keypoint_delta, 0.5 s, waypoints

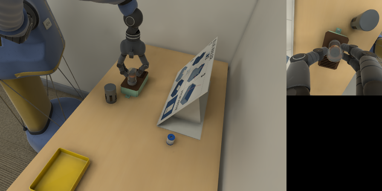R -26 570 753, 0 100 -1, -99 0 11, 35, tips 0 -29 176, 15 27 177, -15 30 178. Base. Camera 686, 3 69 72, 100 -5 0

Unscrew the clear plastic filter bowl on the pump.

R499499505473500537529501464t500524492i500483495m500480494 B500500500
